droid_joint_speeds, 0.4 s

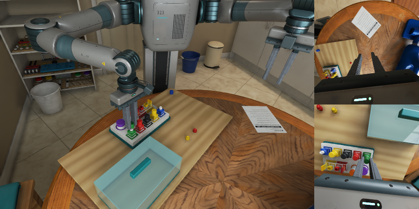R joints 89 46 -95 108 87 -85 -158, 585 -247 865, 1 0 -100, 64 -77 0, 20. L joints 101 44 -84 97 100 -103 4, 615 271 1056, 0 0 -100, 77 64 0, 36. Torso joints 654. Camera 1129 -252 1382, -78 15 -61, 17 99 3

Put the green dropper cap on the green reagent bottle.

[-0.04, -0.01, -0.01, -0.01, -0.03, 0.03, 0.00, 0.92, 0.00, 0.00, 0.00, 0.00, 0.00, 0.00, 0.00, 0.72, 0.000]
